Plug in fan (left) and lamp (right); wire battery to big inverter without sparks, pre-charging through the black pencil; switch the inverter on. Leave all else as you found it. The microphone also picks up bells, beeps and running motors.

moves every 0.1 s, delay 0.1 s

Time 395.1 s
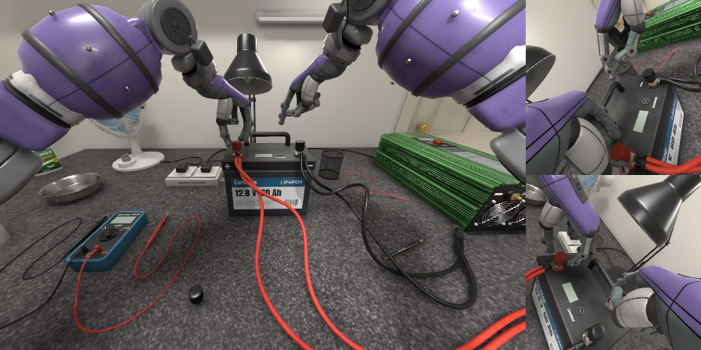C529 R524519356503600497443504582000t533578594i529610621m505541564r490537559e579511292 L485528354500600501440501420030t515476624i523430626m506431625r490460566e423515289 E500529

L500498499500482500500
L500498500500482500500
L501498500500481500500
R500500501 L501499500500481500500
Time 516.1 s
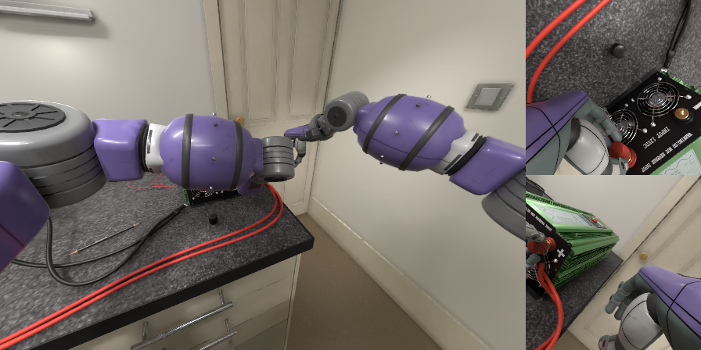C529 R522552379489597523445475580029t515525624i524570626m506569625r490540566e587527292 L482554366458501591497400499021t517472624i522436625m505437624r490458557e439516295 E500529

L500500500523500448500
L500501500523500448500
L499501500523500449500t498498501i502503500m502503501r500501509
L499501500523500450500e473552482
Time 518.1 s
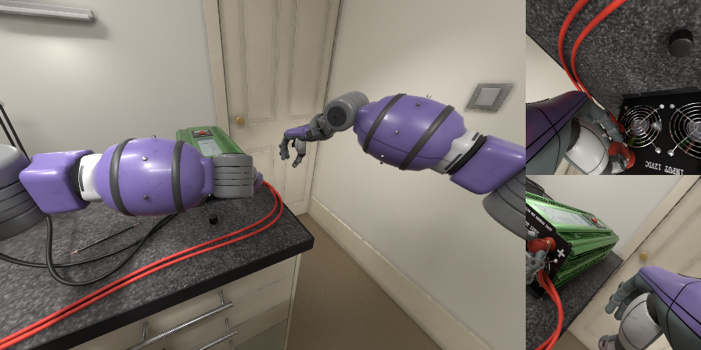C529 R522552379490597523445475580029t515525624i524570626m506569625r490540566e587526292 L481554366458500591450417477014t517469624i523440625m505440625r490458557e424523291 E500529

L500500500477500552500e557478509
L501501501478500551500t499479493i498510497m500509496r500499499
L501501500478500550500
L501500500481499541500t499489497i499505498m500505498
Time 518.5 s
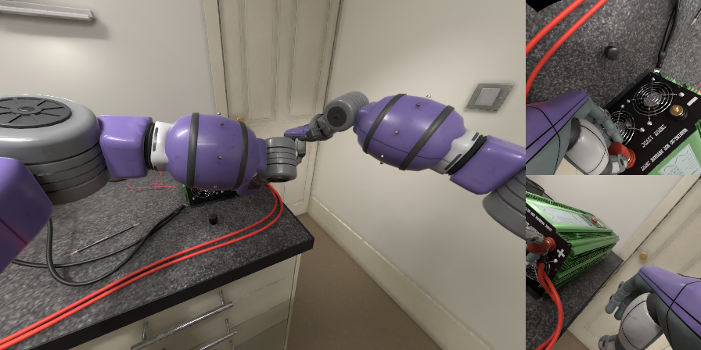C529 R522552379490597523445475580029t515525624i524570626m506569625r490540566e587526292 L481554366459500591522403510014t517469624i523440625m505440625r490457556e447513296 E500529

L501500500487499528500t500499500i500500499m500501500r500501500
L501501500496500511500t500501500i500499500m500499500
L500501500503500495500t499502500i500499500m500498500
L500501500510500478500t499502499i500499500m500498499e479496500
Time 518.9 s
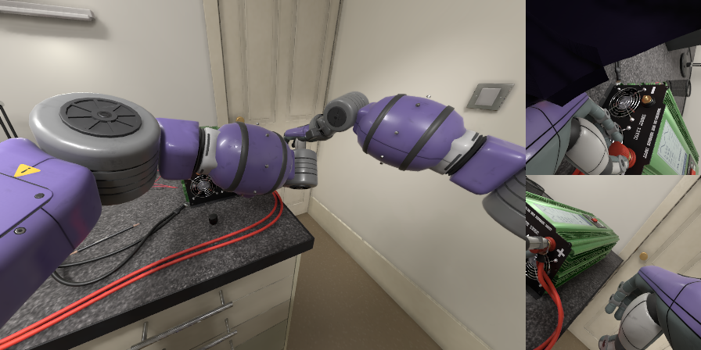C529 R522552379490597523445475580029t515525624i524570626m506569625r490540566e587526292 L481554366458501591558424528017t518471624i523438625m505439625r490458556e459514296 E500529

L500500501517500461500t499502500i500498500m500498500
L500500501521500452500t500502500m500498500
L499500500522500449500t500501500
L499500500523500448500t500499500i500499500m500498500r500501503e443514491
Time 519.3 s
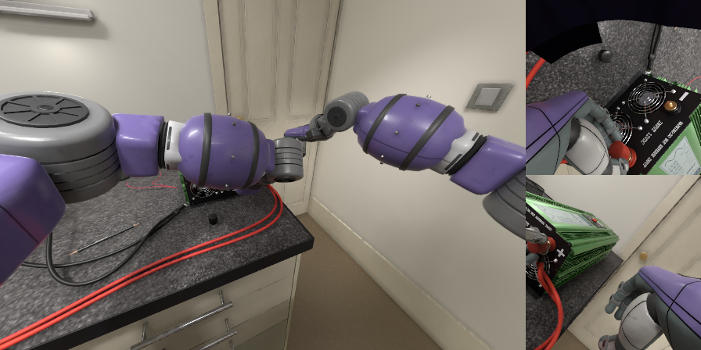C529 R522552379489597523445475580029t515525624i524570626m506569625r490540566e587526292 L482554366458501591515401508022t517473624i524436625m505437625r490458556e445513296 E500529

L500500500523500448500t499499500i500499500m501498500r500501505
L500500500523500448500i500499500m501498500r500500507
L499501500523500448500i500499500r500501506
L499501500523500449500t499496500i500504500m500505500r500501506
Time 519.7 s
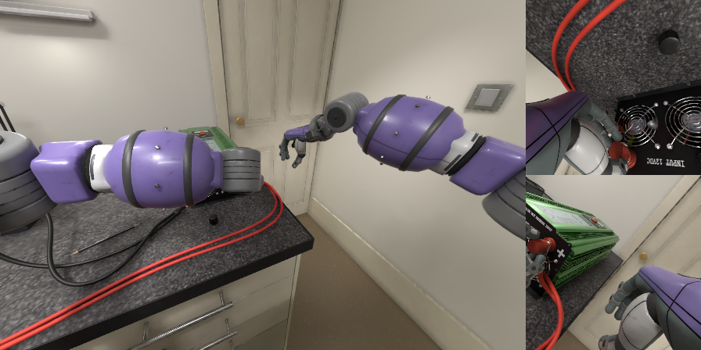C529 R522552379490597523445475580029t515525624i524570626m506569625r490540566e587526292 L482554366458501591437428471024t516473624i524435625m506434625r490459562e419528289 E500529

L500501500523500449500m500505500
L500501500519500459500i500504500m500505500e484546486
L500501500513501473500t501494499i500502499m500501499r500500499
L500500500505500490500t503481494i499507497m500508496r500500497
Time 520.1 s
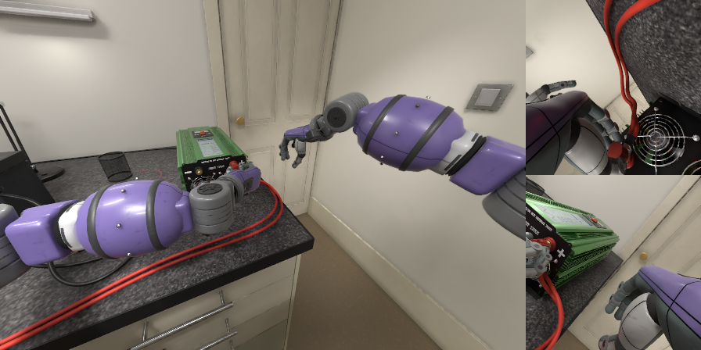C529 R522552379490597523445475580029t515525624i524570626m506569625r490540566e587526292 L482554366458501591410486458018t514471624i524438625m506438626r490460566e412544285 E500529

L500501500498500506500t505470488i498513495m499514493
L501501500491500523500t505469486i497514494m499515492r500500497
L501501500484501538500t504468486i497516494m499516492r500500497
L501501500479501548500t504469486m500515493r500500497e521446515
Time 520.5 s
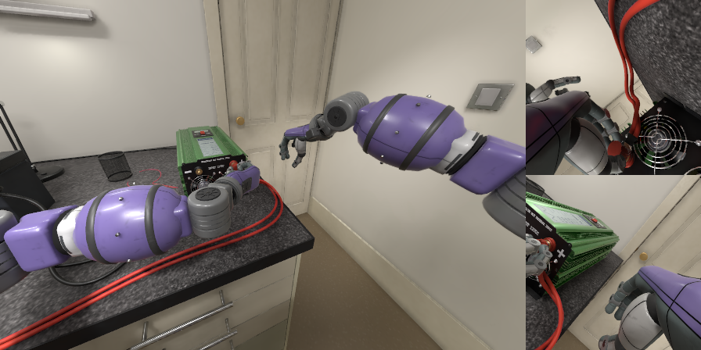C529 R522552379490597523445475580029t515525624i524570626m506569625r490540566e587526292 L481554366458500591411481459014t515468623i524439625m505439624r490460563e412542285 E500529

L501501500477500552500r500500497
L501501500476500553500r500499497
L501501500476500552500t503470486
L501501500476500552500t502471487i498515495m500513494r500499498
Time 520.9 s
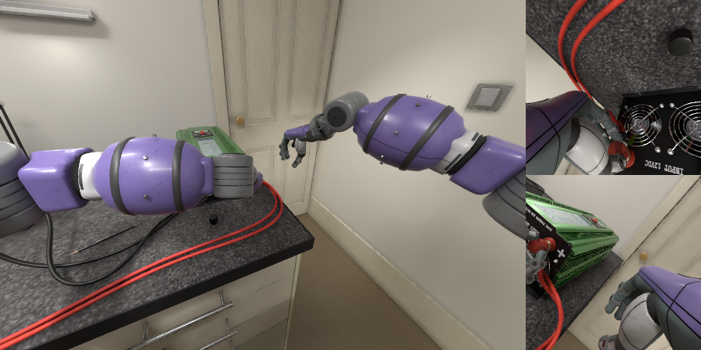C529 R522552379490597523445475580029t515525624i524570626m506569625r490540566e587526292 L481554366459499591450417477014t516468624i523439625m505440624r490460559e424522291 E500529

L501501500476500552500t501472488i498514495m500512494r500499498
L500501500477500552500t501473489e560486506
L500502500478500551500t501474490i498513496m500511495r500499499
L500501500481499542500t500486496i499507498m500506498
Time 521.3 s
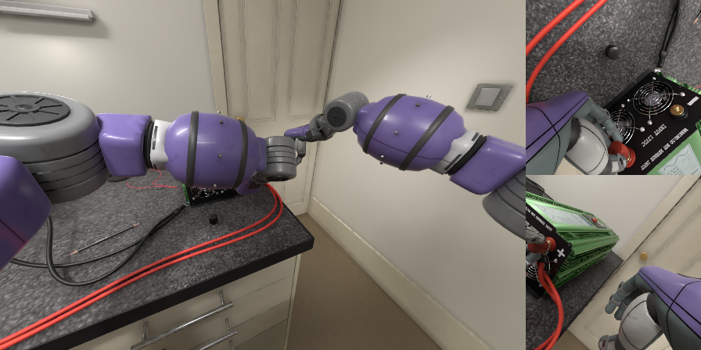C529 R522552379490597523445475580029t515525624i524570626m506569625r490540566e587526292 L481554366459501591521403510014t516468624i524439625m505440624r490458557e447512296 E500529

L500501500487499527500t500499500i500499500m500500501r500501501
L500501500495500510500t500501500m500499500r500501501
L500501500503500495500t500501500i500498500m500498500
L500500500510500478500t499501499i500498500m500498499
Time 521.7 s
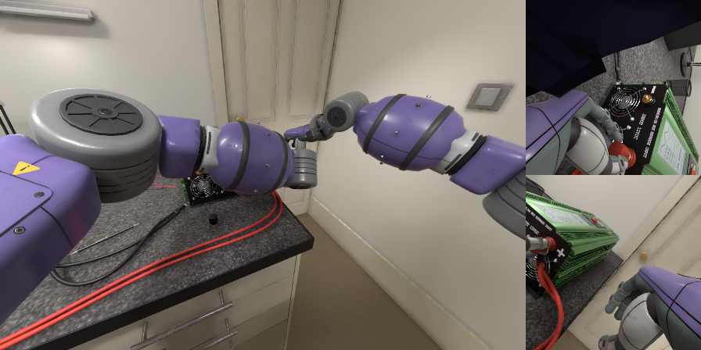C529 R522552379490597523445475580029t515525624i524570626m506569625r490540566e587526292 L481554366458501591558424528017t517471624i524437625m505439625r490459557e460513296 E500529

L500501500517500462500t499501500i500498500m500497500
L499500500521500452500t500501499m500498500e448500497
L499500500522500449500
L499499500522500448500
